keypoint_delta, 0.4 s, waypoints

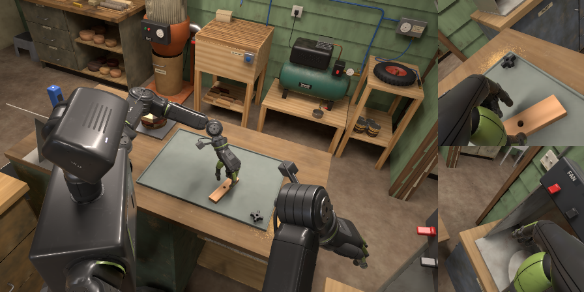R 251 561 312, 0 100 0, 98 0 19, 96, tips 15 -12 123, 21 106 124, 4 106 125, -13 107 122, -28 104 102. L 90 932 814, -8 98 -16, -78 3 62, 29, tips 15 -16 124, 15 -77 125, 6 -43 74, -10 -40 66, -22 -39 60. Base. Camera 991, 5 67 74, 100 -7 0

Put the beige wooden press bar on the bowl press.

R500500500500501500500501500 L501526501506500497499499503t500501500m500500500r500500500l501500500 B500500500
